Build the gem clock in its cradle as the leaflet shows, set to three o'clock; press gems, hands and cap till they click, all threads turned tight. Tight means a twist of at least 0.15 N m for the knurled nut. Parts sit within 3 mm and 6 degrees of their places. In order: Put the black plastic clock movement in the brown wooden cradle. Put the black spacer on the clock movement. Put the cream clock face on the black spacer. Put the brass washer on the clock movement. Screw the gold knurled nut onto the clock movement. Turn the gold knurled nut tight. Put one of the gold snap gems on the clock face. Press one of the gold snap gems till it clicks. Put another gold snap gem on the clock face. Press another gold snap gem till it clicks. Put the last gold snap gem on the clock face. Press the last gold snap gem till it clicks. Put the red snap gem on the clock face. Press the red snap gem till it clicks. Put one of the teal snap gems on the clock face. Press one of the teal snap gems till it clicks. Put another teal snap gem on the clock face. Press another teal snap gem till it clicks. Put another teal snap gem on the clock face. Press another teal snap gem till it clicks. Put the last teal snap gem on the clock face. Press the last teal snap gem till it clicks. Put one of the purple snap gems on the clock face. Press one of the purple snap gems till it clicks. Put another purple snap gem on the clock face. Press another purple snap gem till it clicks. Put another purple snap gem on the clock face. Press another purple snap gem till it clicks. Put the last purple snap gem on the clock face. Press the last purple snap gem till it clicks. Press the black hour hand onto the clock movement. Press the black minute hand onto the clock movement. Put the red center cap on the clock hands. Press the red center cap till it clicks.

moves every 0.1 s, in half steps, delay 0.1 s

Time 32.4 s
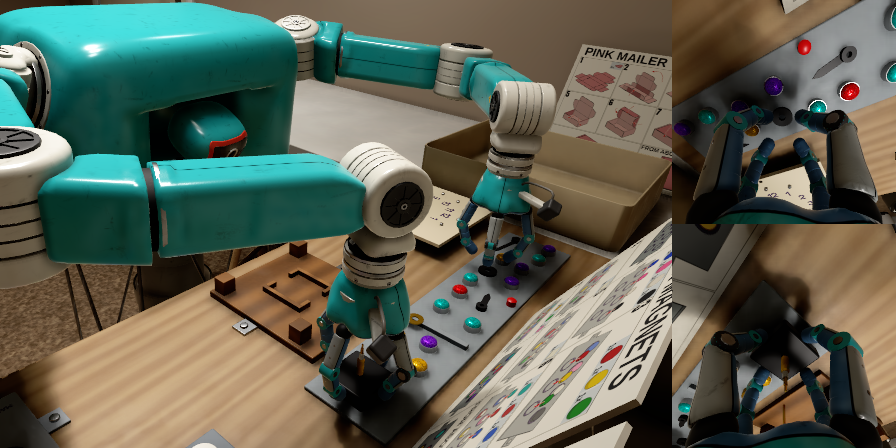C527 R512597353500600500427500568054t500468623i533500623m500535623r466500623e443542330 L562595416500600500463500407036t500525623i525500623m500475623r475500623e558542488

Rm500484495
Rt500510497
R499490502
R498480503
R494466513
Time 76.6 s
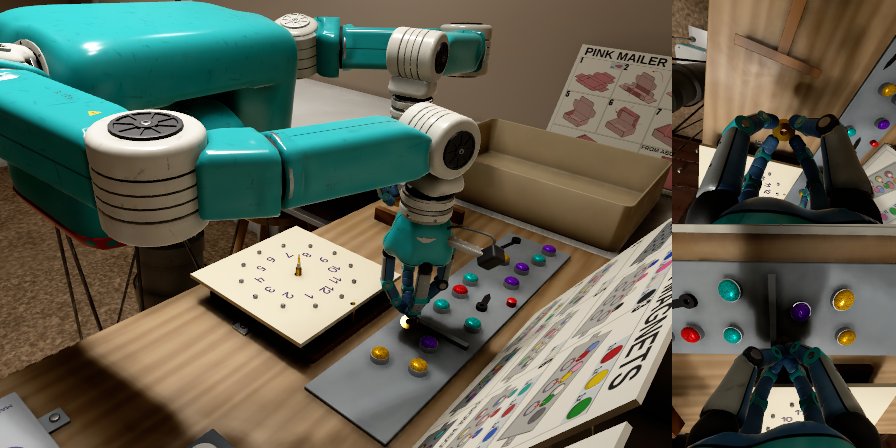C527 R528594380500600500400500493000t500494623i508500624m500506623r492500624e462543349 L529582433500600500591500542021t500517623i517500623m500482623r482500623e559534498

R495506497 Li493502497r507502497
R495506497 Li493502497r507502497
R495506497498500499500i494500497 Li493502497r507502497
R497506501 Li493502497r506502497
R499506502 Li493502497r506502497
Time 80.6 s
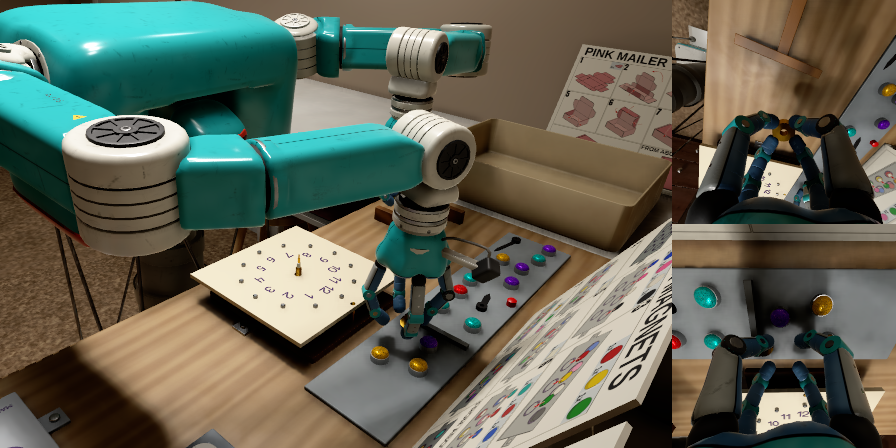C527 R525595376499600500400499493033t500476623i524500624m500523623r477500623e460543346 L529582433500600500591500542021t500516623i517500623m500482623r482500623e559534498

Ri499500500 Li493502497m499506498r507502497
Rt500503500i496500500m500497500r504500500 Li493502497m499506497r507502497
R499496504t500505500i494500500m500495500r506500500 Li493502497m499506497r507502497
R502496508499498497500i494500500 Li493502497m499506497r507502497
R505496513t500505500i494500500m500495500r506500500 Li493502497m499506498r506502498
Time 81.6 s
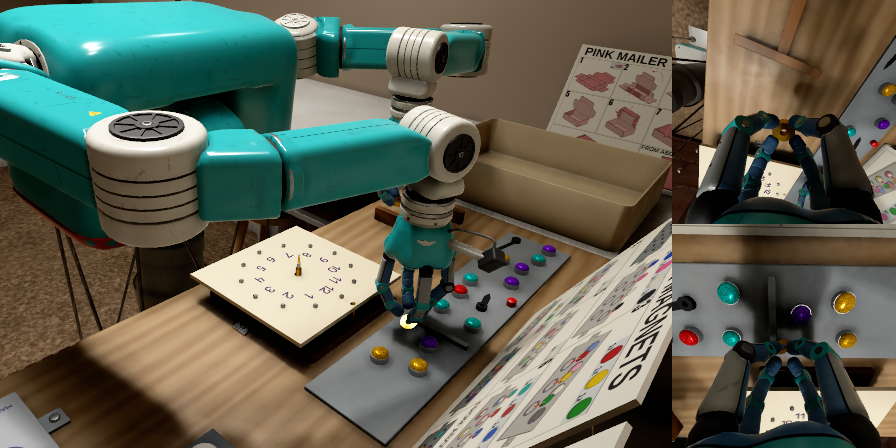C527 R529595381500600500400500492013t500487623i512500623m500514623r488500623e462543349 L529582433500600500591500542021t500516623i517500623m500482623r482500623e559534498

R505500513t500505500i495500500m500494500r505500500 Li493502497m499506497r507502497
R504502508t500505500i494500500m500494500r506500500 Li493502497m499506497r507502497
R502504504t500505500i494500500m500494500r506500500 Li493502497m499506497r507502497
R499506502t500506499i495500499m500493499 Li493502497m499506498r507502497
R497506501t500506497i492500496m500492496r508500496 Li493502497m499506498r507502497
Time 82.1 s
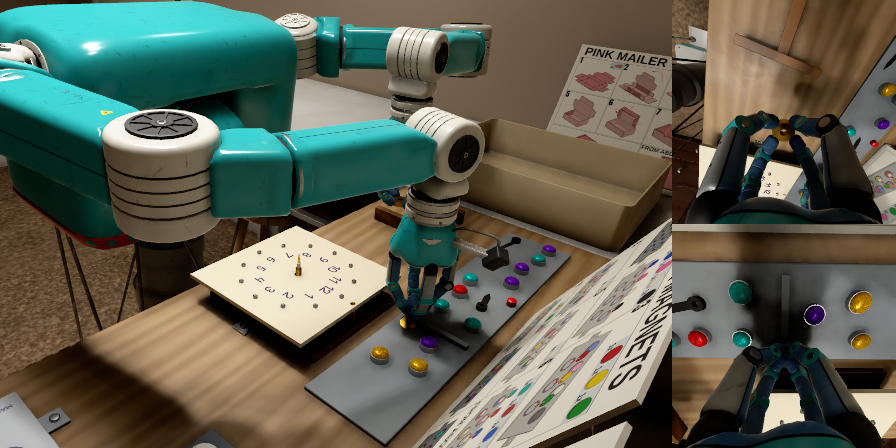C527 R530596383500600500400500492003t500492624i507500625m500509625r493500625e464543352 L529582433500600500591500542021t500517623i517500623m500482623r482500623e559534498

R498504499t500507496i490500495m500490495r509500495 Li493502497m499506498r507502497
R497502498r510500495 Li493502497m499506498r507502498
R495502497t500507497 Li493502497m499506498r507502498
R492502494 Li493502497m499506497r507502497
R490502493r509500495 Li493502497m499506497r507502497
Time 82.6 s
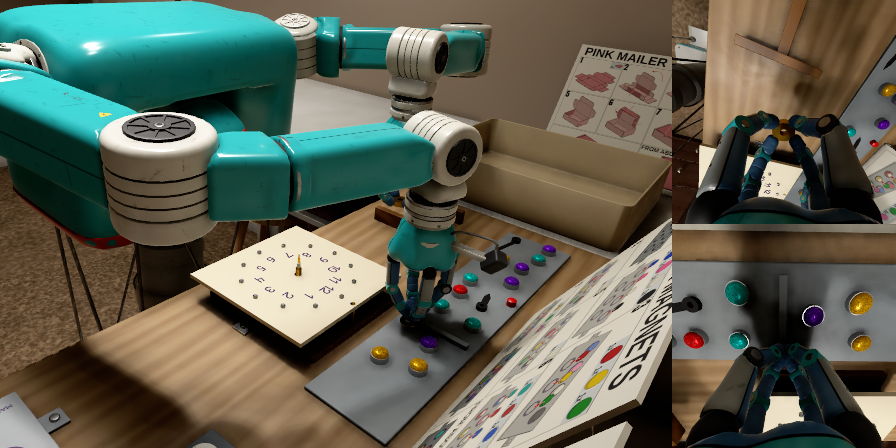C527 R529597382501600500400501492001t500493624i506500625m500508625r494500625e464544351 L529582433500600500591500542021t500516623i517500623m500482623r482500623e559534498

R491502492t500506497 Li493502497m499506497r507502497
R490502490r508500495 Li493502497m499506498r506502497
R491504492i492500495m500492495 Li493502497m499506498r506502497
R493504493t500507496i490500495m500490495r510500495 Li493502497m499506498r506502497
R495508494t500507496i489500494 Li493502497m499506498r507502497
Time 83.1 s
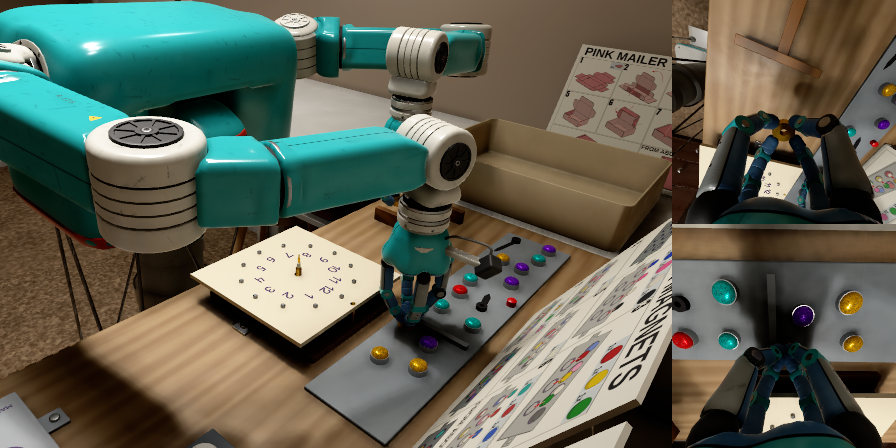C527 R528597381501600500400501492001t500493624i506500625m500507624r494500624e462544349 L529582433500600500591500542021t500516623i517500623m500482623r482500623e559534498

R495508497t500508496 Li493502497m499506498r507502497
R496504499 Li493502497m499506498r507502498
Li493502497m499506497r507502497
R495504494 Li493502497m499506497r507502497
R491504489t500506497i491500496m500491496r509500496 Li494502497m499506497r507502497
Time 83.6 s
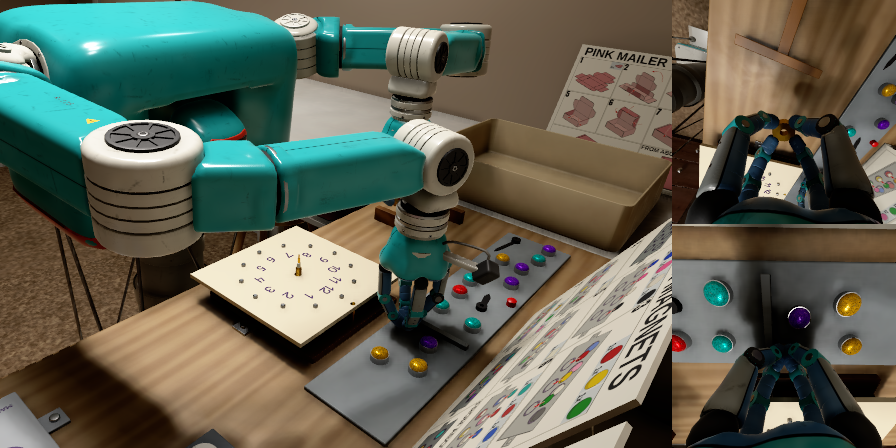C527 R527598380501600500400501492001t500493624i506500624m500507624r494500624e461545348 L529582433500600500591500542021t500517623i517500623m500482623r482500623e559534498

R487504486i492500496m500492496r508500496 Li493502497m499506498r506502498
R487504486 Li493502497m499506498r506502497
R490504486 Li493502497m499506498r507502497
R491504489 Li493502497m499506498r507502497
Rt500505497 Li493502497m499506497r507502497
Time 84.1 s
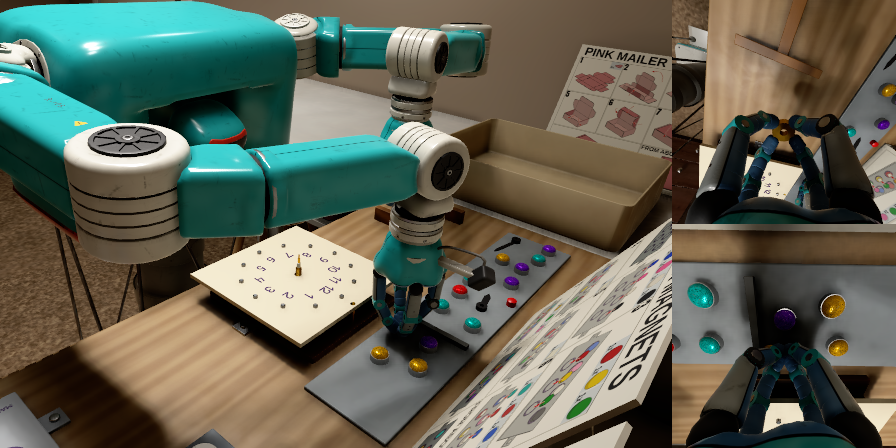C527 R525598377501600500400501492001t500493624i506500625m500508625r494500624e459545346 L529582433500600500591500542021t500516623i517500623m500482623r483500623e559534498

R497502498t500507496i490500494m500490494r510500494 Li493502497m499506497r506502497
Li493502497m499506497r506502497
Li493502497m499506498r506502497
Rt500508496i490500495m500490495 Li493502497m499506498r507502497
R497494501501502503500t500503497i495500496m500494496r506500496 Li493502497m499506498r507502497
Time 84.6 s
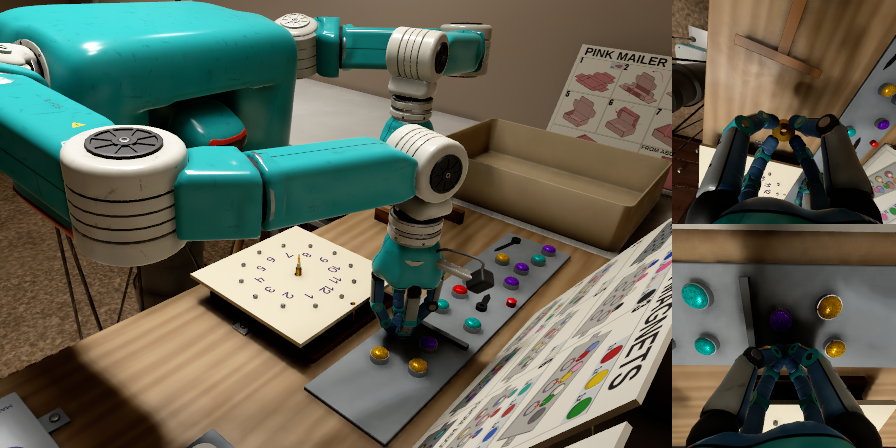C527 R525599376501600500400501492001t500493624i506500624m500507624r494500624e459545345 L529582433500600500591500542021t500516623i517500623m500482623r482500623e559534498

R499488502t500495499i505500499m500504499r495500499 Li493502497m499506498r507502498
R502484504t500487500i513500499m500512499r487500499 Li493502497m499506498r507502498
R503484507t500488499i513500499m500512499r487500499 Li493502497m499506498r507502498
R503484509t500491500m500510500 Li493502497m499506497r507502497
R503486509i506500500 Li493502497m499506497r507502497
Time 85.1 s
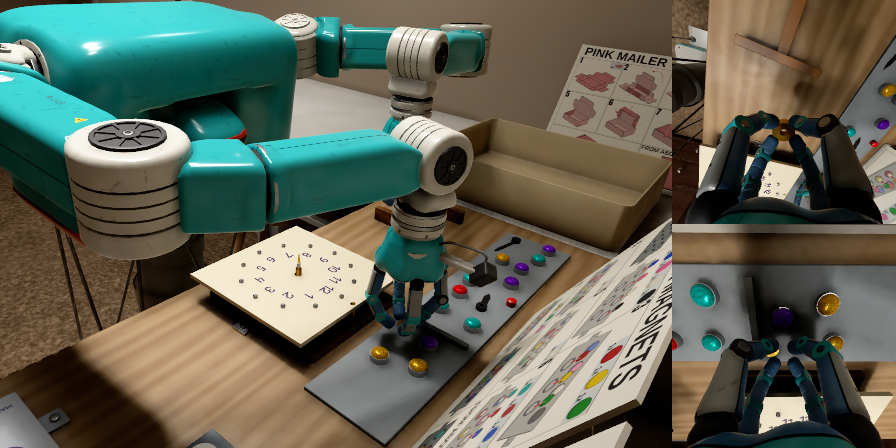C527 R525596377500600500400500493024t500481623i518500623m500518623r482500623e460544346 L529582433500600500591500542021t500516623i517500623m500482623r482500623e559534498

R503486509t500499500 Li493502497m499506498r507502497
R503488507 Li493502497m499506498r506502497
Li493502497m499506498r506502497
Li493502497m499506497r507502497
R499498502 Li494502497m499506497r507502497
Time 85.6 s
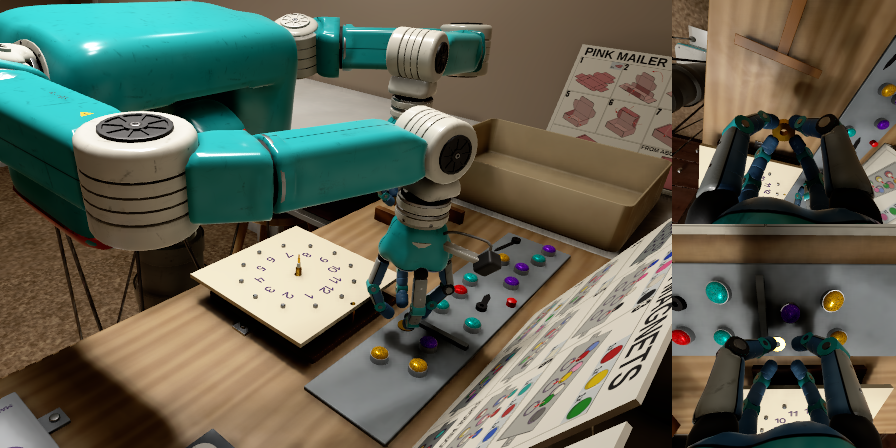C527 R526594378499600500400500493027t500480623i520500623m500520623r480500623e461543347 L529582433500600500591500542021t500516623i517500623m500482623r482500623e559534498

Li494502497m499506497r507502497
Li494502497m499506498r507502497
Li493502497m499506498r507502497
Li493502497m499506498r507502497
R496502499 Li493502497m499506498r507502497
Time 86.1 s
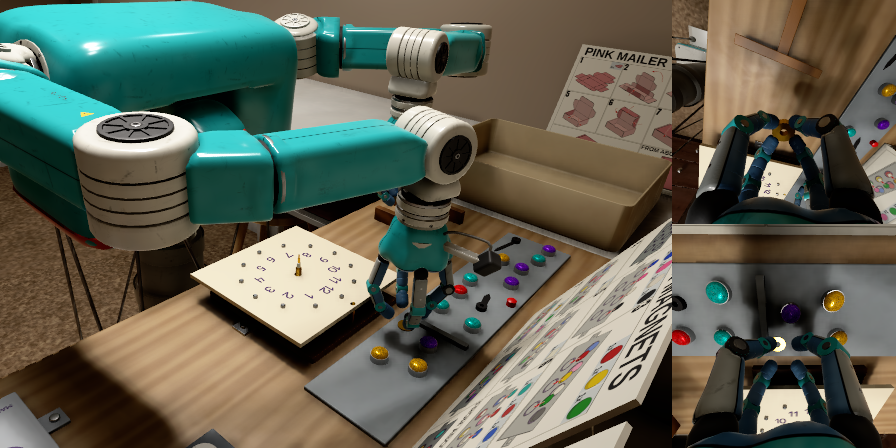C527 R526594378500600500400500493027t500480623i520500623m500520623r480500623e461543347 L529582433500600500591500542021t500516623i517500623m500482623r483500623e559534498

R494506498 Li494502497m499506498r507502497
R496506499 Li494502497m499506497r507502497
R497506501 Li494502497m499506497r507502497
R499508502 Li494502498m499506498r507502498
R499508502 Li494502498m499506498r507502497
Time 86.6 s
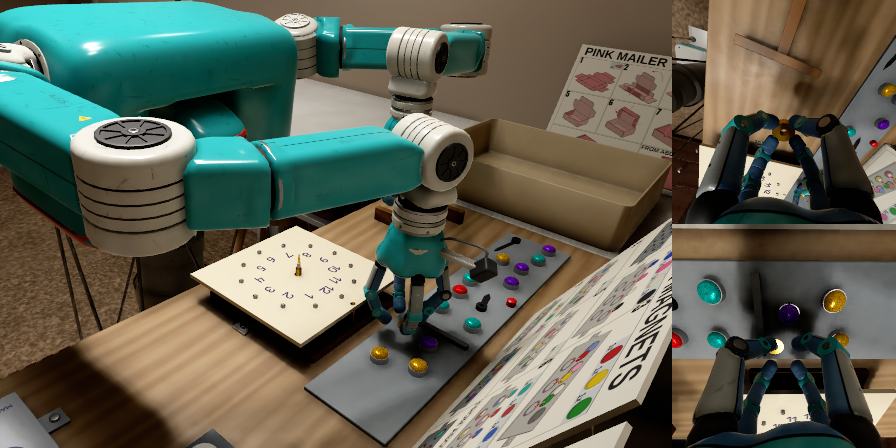C527 R526597378499600500400499493027t500480623i520500623m500520623r480500623e460544347 L529582433500600500591500542021t500517623i517500622m500482623r483500623e559534498

R499508502 Li494502498m499506498r507502497
R499508502 Li493502498m499506498r507502497
R500508500 Li493502497m499506497r506502497
R497508501 Li493502497m499506498r506502497
R499498502 Li493502497m499506498r506502498
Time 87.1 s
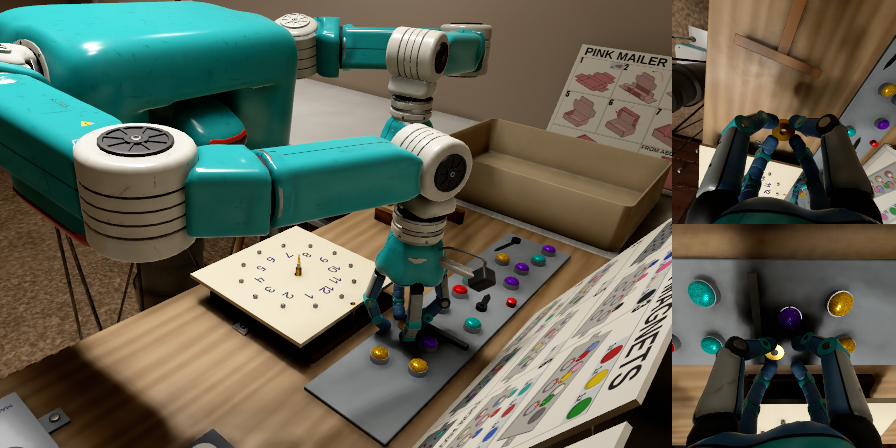C527 R526599378500600500400500493027t500480623i520500623m500520623r480500623e460545347 L529582433500600500591500542021t500517623i517500623m500482623r483500623e559534498

Li493502497m499506498r507502497
Li493502497m499506497r507502497
Li493502497m499506497r507502497
Li493502497m499506497r507502497
Rt500499501 Li493502497m499506498r507502497
